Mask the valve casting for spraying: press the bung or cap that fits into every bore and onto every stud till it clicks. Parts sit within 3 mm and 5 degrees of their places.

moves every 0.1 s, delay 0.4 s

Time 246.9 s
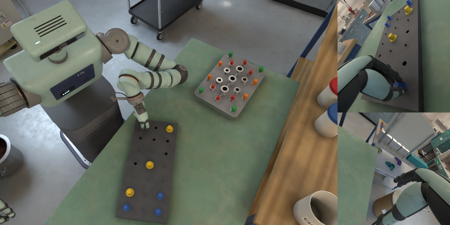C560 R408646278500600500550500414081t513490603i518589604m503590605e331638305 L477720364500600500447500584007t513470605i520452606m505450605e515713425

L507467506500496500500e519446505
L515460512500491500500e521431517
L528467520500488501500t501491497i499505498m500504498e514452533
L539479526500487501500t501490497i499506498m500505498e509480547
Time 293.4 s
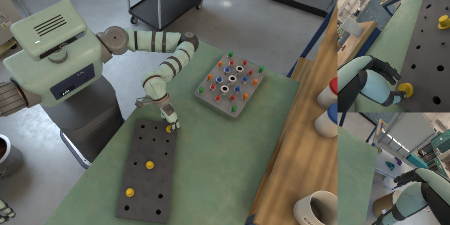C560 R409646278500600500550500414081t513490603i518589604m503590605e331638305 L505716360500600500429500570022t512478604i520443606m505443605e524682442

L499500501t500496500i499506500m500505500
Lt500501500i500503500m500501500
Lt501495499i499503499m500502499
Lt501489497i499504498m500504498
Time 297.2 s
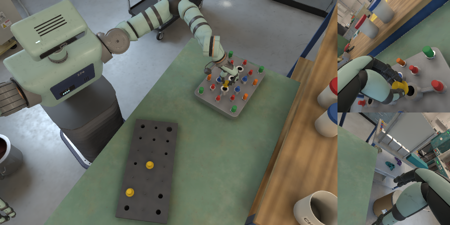C560 R409646278500600500550500414081t513490603i518589604m503590605e331638305 L566703406500600500402500518011t512473604i520451605m505449605e512661479

L499507501
L499506501
L499507501
L499509501t502490497i499505498
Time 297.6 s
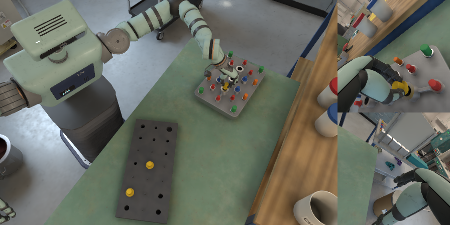C560 R409646278500600500550500414081t513490603i518589604m503590605e331638305 L567706405500600500402500518011t512473604i520451605m505449605e513662478

L499510501t502489497m500506498
L499511501t502488497i499506498
L499511501m500507498
L499509501t502488496i499506498
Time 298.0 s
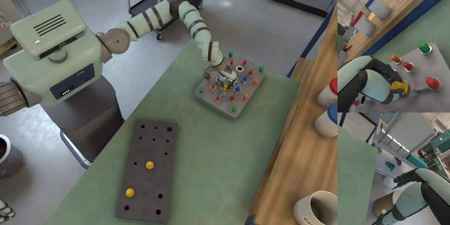C560 R408646279500600500550500414081t513490603i518589604m503590605e331638305 L566710405500600500402500518010t512473604i520451605m505449605e513662478

hold
hold
L500505501t501494498i499503499m500503499
L499500501t500499500i500499500m500499500
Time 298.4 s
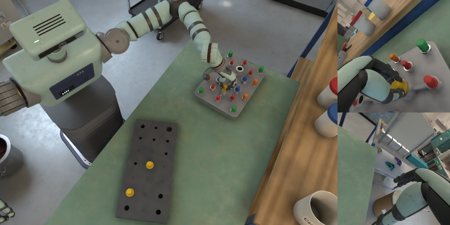C560 R408646279500600500550500414081t513490603i518589604m503590605e332638305 L566711405501600500402501518010t512473604i520451605m505449605e513663478

L499498501t500501500
L499495501t500501500i500498500m500498500
L499488501t500502500i500497500m500498500
L496480498t500502500i500497500m500497500
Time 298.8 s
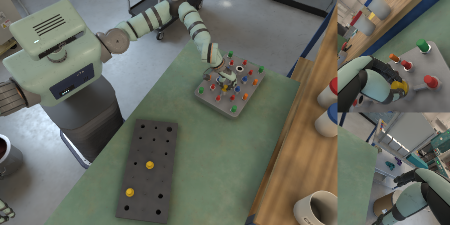C560 R408646278500600500550500414081t513490603i518589604m503590605e332638305 L567711405501600500402501518011t512473604i520452605m505449605e513663478

L485480486500503500500t500504500i500496500m500497500
L473485473500507500500t501502500i500495500m500497500
L465491466500510500500
L462497463500511500500
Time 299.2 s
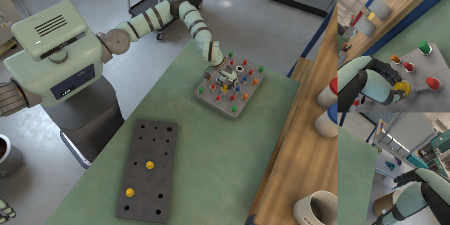C560 R409646278500600500550500414081t513490603i518589604m503590605e332638305 L566708405500600500402500518015t512476604i520449605m505447605e513662479

L461499462500512501500
L461500462499512501500
L462500462499512500500
L462500462500512500500
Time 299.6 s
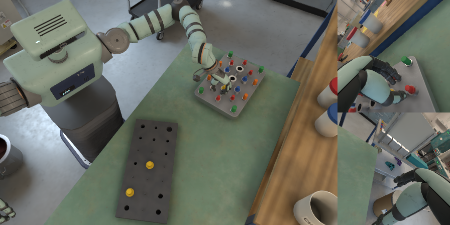C560 R409646278500600500550500414081t513490603i518589604m503590605e332638305 L554703393501600500404500529022t512478604i520444605m505443605e516665474

L461499462500512501500
L461499463500511501500
L461500463500511500500
L461500462499512500500
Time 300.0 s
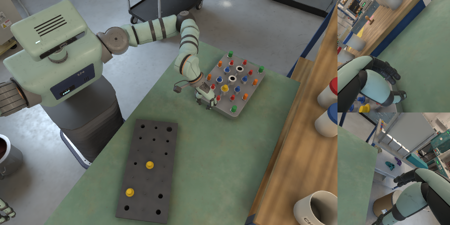C560 R409646278500600500550500414081t513490603i518589604m503590605e331638305 L538703375501600500411500546022t512478604i520444605m505443605e521672462

L461500462499512500500
L462499463499512501500
L462499463499512501500
L462500463499511500500
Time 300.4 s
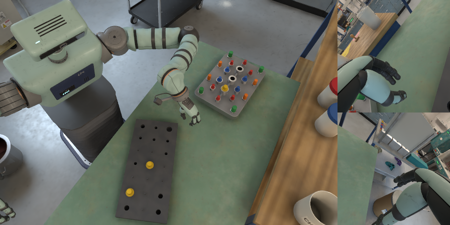C560 R409646278500600500550500414081t513490603i518589604m503590605e331638305 L521704358500600501420500561022t512478604i520444605m505443605e524676444

L462500463499511500500
L463502464499512500500
L467508468499511500500
L472515474499509501500e485521472
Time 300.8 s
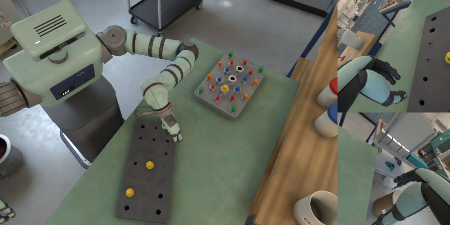C560 R409646278500600500550500414081t513490603i518589604m503590605e331638305 L506704343500600501431500573022t512478604i520444605m505443605e523679425

L483517484499507501500
L494515494
L499507500499501500500
L499502502
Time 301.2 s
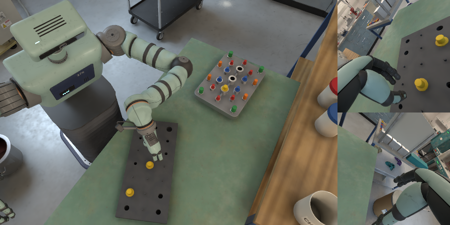C560 R408646278500600500550500414081t513490603i518589604m503590605e331638305 L489707325501600501446500584022t512478604i520444605m505443605e516681407

hold
hold
hold
hold
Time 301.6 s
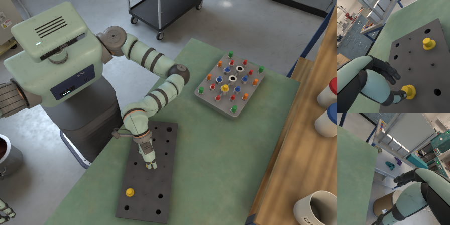C560 R409646278500600500550500414081t513490603i518589604m503590605e332639305 L486713322500600500450500587022t512478604i520444605m505443605e514687403

L502498502
L502498503
hold
hold
hold
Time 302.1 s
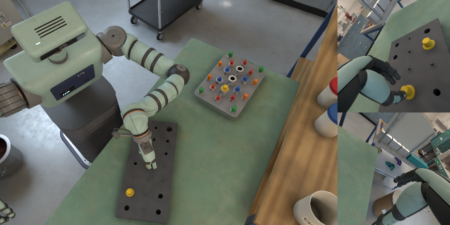C560 R408646278500600500550500414081t513490603i518589604m503590605e332639305 L485713322500600500450500587022t513478604i520444605m505443605e514688403

L500505501
L500511502500501500500
L500513502
L500512501t500497500i500501500m500502500
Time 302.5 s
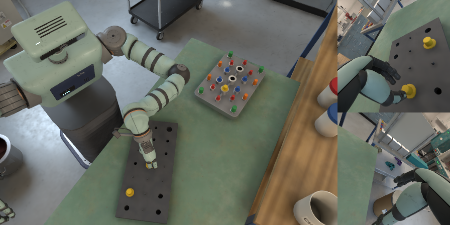C560 R408646278500600500550500414081t513490603i518589604m503590605e332639305 L486713322500600500450500587022t512478604i520444605m505443605e514688403

L500508501t500495500i500503500m500504500
L500504502m500504500
L500501502t500496500i500503500m500504500
L500500501t500497500i500504500m500504500
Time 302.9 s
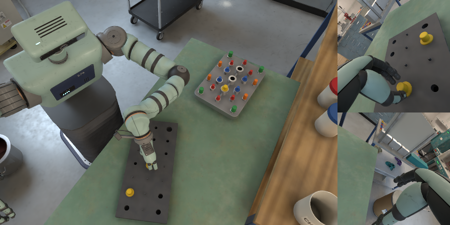C560 R408646278500600500550500414081t513490603i518589604m503590605e332639305 L486717322500600500451500587022t513478604i520444605m505443605e514690404

Lt500501500m500499500
Li500504500m500499500
Lt500497499i499500500m500502499
Lt501491498i499501500m500505499
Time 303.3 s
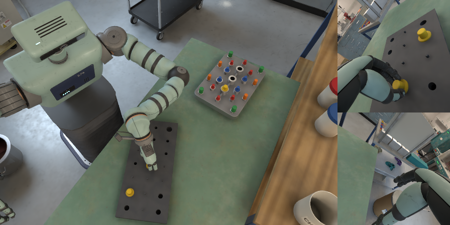C560 R408646278500600500550500414081t513490603i518589604m503590605e332639305 L486720322500600500451500587014t513473604i520447605m505448605e514692405

L500497502t501492498m500504499
L500489502i500502499
L500479502500499500500t501493498i499503498m499504498
L503466505500496500500t500492498i499504498m499505498
L509458511500493500500
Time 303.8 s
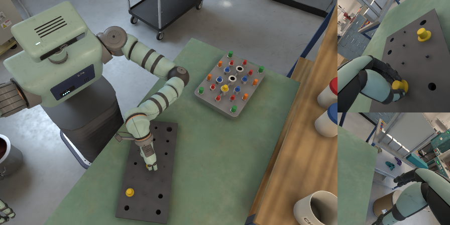C560 R408646278500600500550500414081t513490603i518589604m503590605e332639305 L486720322500600500451500587013t512474604i520449605m506448605e514693405

L519461522500491500500
L528471531500490500500t500490497i500504499
L534483537500489500500t500489497i499505499m500505498
L537493540501489500500t500488496m500506498e514496539
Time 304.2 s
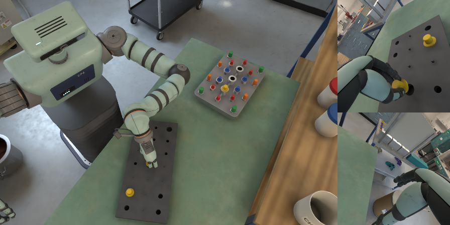C560 R409646278500600500550500414081t513490603i518589604m503590605e332639305 L487712323500600500448500586012t513472604i520448605m505448605e514686404

L538498541501489500500i499506498
L537499541500489500500
L537499541500489500500m500507497
L538499540501489500500
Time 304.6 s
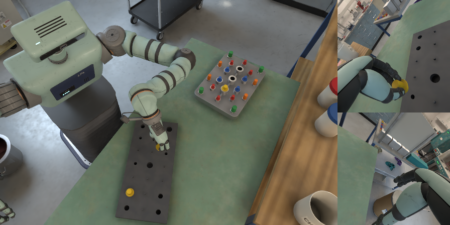C560 R408646278500600500550500414081t513490603i518589604m503590605e332639305 L496700333500600499438501578011t513472604i520448605m505449605e520676415

L537499540501489500500
L537499541501488500500
L537498541501489500500
L536498540500489500500
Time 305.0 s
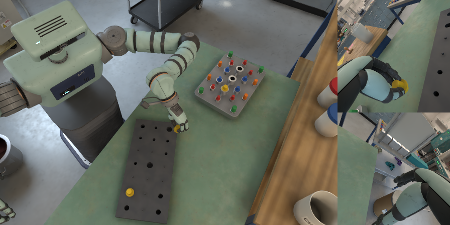C560 R409646278500600500550500414081t513490603i518589604m503590605e331639305 L512699350500600499426501567010t513471604i520448605m505449605e524674436

L536499540500489500500
L537498540501489499500
L536498540501489499500
L536498540500489500500
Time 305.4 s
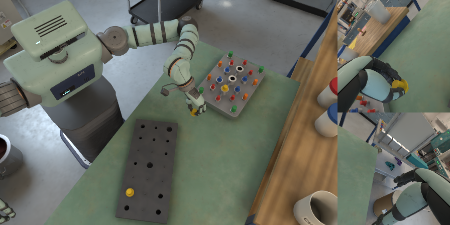C560 R409646278500600500550500414081t513490603i518589604m503590605e332639305 L529699368500600500415500553010t513472604i520448605m505449605e523671455

L536499540500489500500
L536499540501489499500
L536498540501489499500
L535499539500489499500
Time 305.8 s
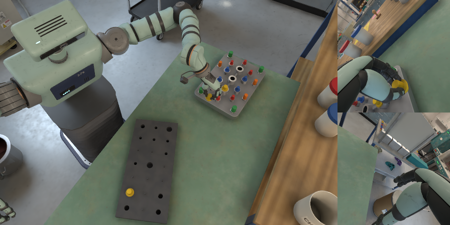C560 R409646278500600500550500414081t513490603i518589604m503590605e332639305 L545699386500600500408500538010t513472604i520448605m505449605e517665471

L533501537500490499500
L529503532500491500500
L519507522500493500500
L510509513
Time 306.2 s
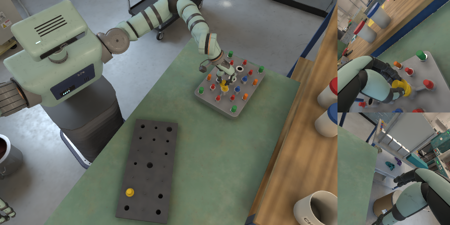C560 R409646279500600500550500414081t513490603i518589604m503590605e332639305 L564699406500600500402500520010t513472604i520448605m505449605e511659480

L504504506501499499500
L500500502
hold
hold
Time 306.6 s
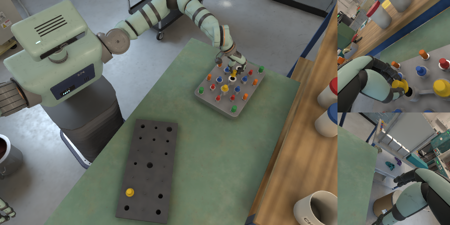C560 R409646279500600500550500414081t513490603i518589604m503590605e332639305 L576702419499600499400499507010t513472604i520448605m505449605e509657482

hold
hold
L498498500
L497498499
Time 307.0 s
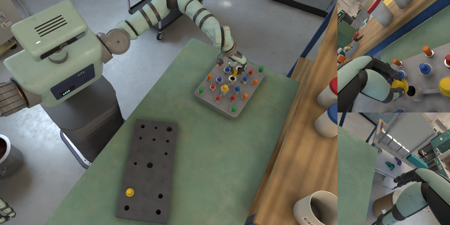C560 R409646279500600500550500414081t513490603i518589604m503590605e332639305 L578703421500600500400500506010t513472604i520448605m505449605e509657482

Lt499489496i499505499
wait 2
L499503501
L498508501
L498509501
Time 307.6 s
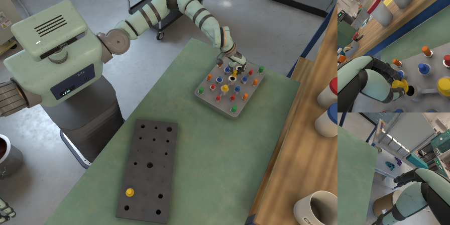C560 R409646279500600500550500414081t513490603i518589604m503590605e332639305 L577703420500600500400500506010t513472604i520448605m505449605e509657482

L499507500
L499507500
L499507501
L499507501
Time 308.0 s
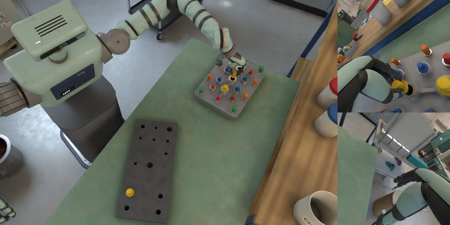C560 R409646279500600500550500414081t513490603i518589604m503590605e332639305 L577705420500600500400500506011t512472604i520449605m505449605e509657482

L499508501
L499509501
L499511501
L499512501
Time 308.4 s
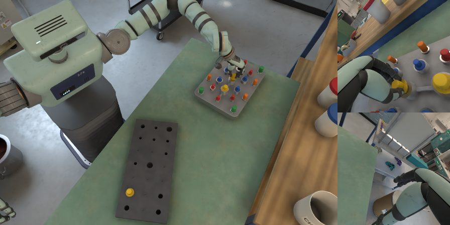C560 R409646279500600500550500414081t513490603i518589604m503590605e332639305 L577709420500600500400500506010t512471604i520449605m505449605e509657482

L499510501t502488496
L499510501500500501500
hold
hold
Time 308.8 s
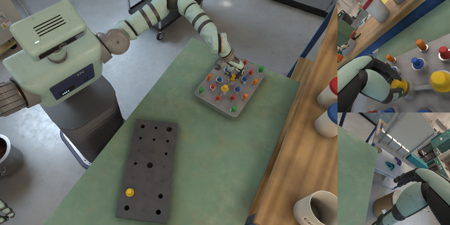C560 R408646278500600500550500414081t513490603i518589604m503590605e332639305 L577711420501600500400501506010t512471604i520448605m505448605e509658482

L499505501t501494498i500503499m500503499
L499500501t500499500i500500501m500501500
L499498501t500501500i500499500m500499500
L499496501t500502500i500498500m500498500
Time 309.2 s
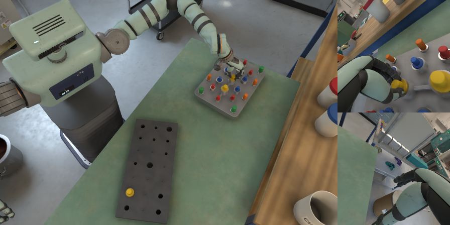C560 R408646278500600500550500414081t513490603i518589604m503590605e332639305 L577711420502600500400502506010t512471604i520449605m505449605e509658482

L499488501t500502500i500497500m500497500
L496480498t500502500i500497500m500497500
L485480486500503500500t500502500m500497500
L474484472500507500500
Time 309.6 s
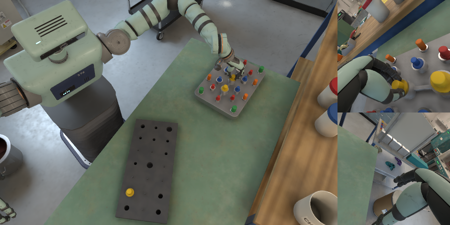C560 R409646278500600500550500414081t513490603i518589604m503590605e332639305 L577711420500600500400500506013t512473604i520448605m505448605e509658482

L467490464500509500500t501502500i500499500
L464496461500510500500t501502500i500499500
L464499460500511501500
L464500460500511501500
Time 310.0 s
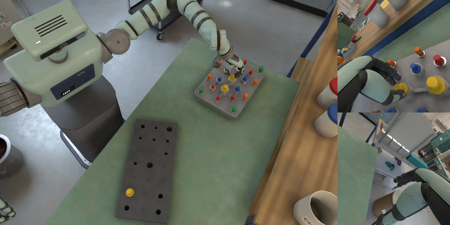C560 R409646279500600500550500414081t513490603i518589604m503590605e332639305 L573704416500600500400500509018t512475604i520445605m505444605e509657482

L463500460499511500500
L463499460499511500500
L463499460500511501500
L464500460500511501500
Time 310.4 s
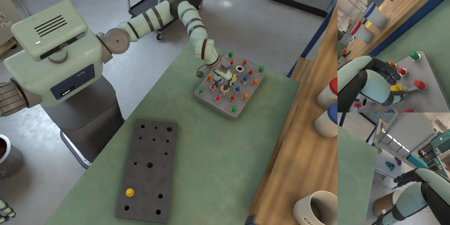C560 R409646278500600500550500414081t513490603i518589604m503590605e332639305 L558703398500600500403500525021t512477604i520444605m505444605e513662477

L464500460500510500500
L463499460500510500500
L463499461499511501500
L464499461499511501500
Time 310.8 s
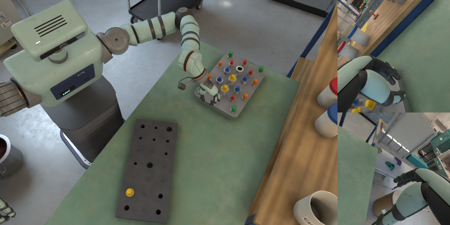C560 R409646279500600500550500414081t513490603i518589604m503590605e332639305 L544703382500600500408500539021t513478604i520444605m505444605e520670466

L464500461500511500500
L464500461500511500500
L464499460499511500500
L463499461499511500500
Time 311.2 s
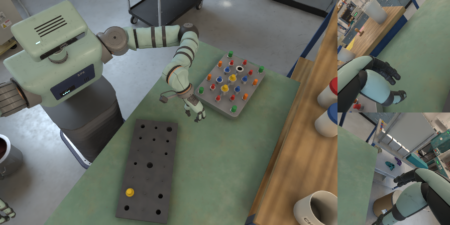C560 R409646278500600500550500414081t513490603i518589604m503590605e332639305 L526703362500600500416500555021t513478604i520444605m505444605e524676448

L463499461499511501500
L464500461499510501500
L464500461499510500500
L464499461499511500500e479510459
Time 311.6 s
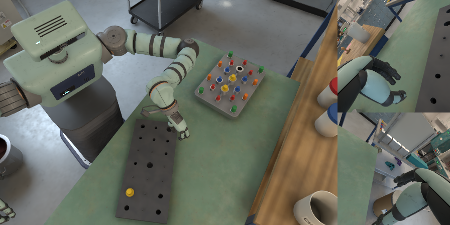C560 R409646278500600500550500414081t513490603i518589604m503590605e332639305 L512704346500600501425500566021t513478604i520444605m505443605e523678428

L464499461499511500500e476511461
L465500462499511500500
L465500462498511500500
L466502462498510501500
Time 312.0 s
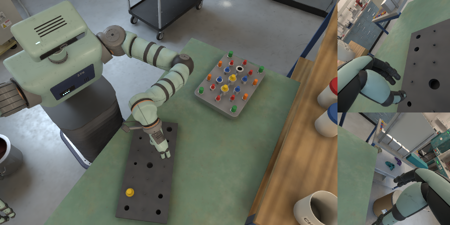C560 R409646278500600500550500414081t513490603i518589604m503590605e332639305 L496704328500600501437499577022t513478604i520444605m505443605e517679409

L469508466499510501500
L475514472499509500500
L485516483498506500500
L494515494498503500500
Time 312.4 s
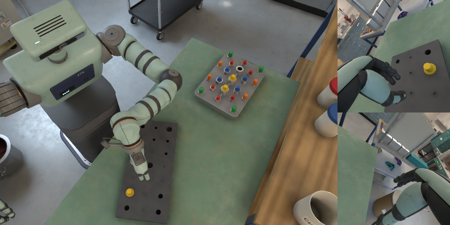C560 R408646278500600500550500414081t513490603i518589604m503590605e331638305 L480704310500600501451499587022t513478604i520444605m505443605e505682391

L500509500
hold
hold
L500498501
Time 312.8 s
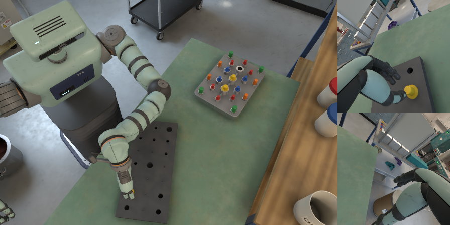C560 R408646278500600500550500414081t513490603i518589604m503590605e331638305 L469711296500600501463499593022t513478604i520444605m505443605e495685382

L500499501
L500504502
L500510503
L500512503500501501500
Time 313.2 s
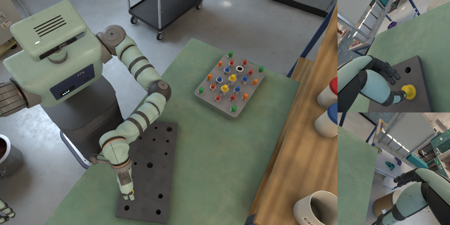C560 R408646278500600500550500414081t513490603i518589604m503590605e331638305 L469713296500600500463500593022t513478604i520444605m505443605e495687382

L500512502t500498500i500502500m501502500
L501508502t500496500i500504500m501504500
L500504502i500504500
L500501501i500505500m500504500
